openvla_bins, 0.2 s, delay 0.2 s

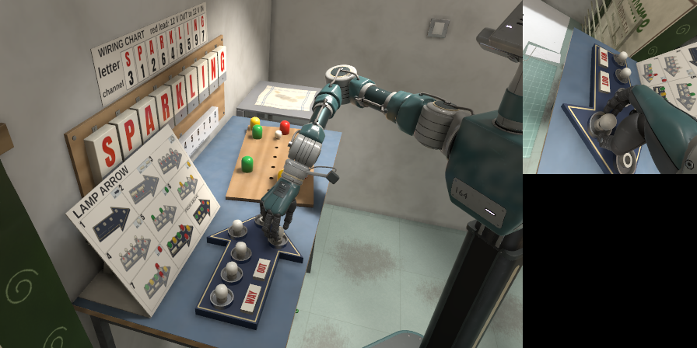R 50 150 1034, -3 83 56, -65 41 -64, 35, tips 15 22 124, 24 72 126, 6 72 125, -10 40 65, -21 39 59. Base. Camera 758, 3 -83 -55

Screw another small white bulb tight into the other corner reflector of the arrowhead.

127 128 129 130 83 98 94 128 128 128 128 128 128 128 128 128 128 128 128 128 128 128 128 128 128
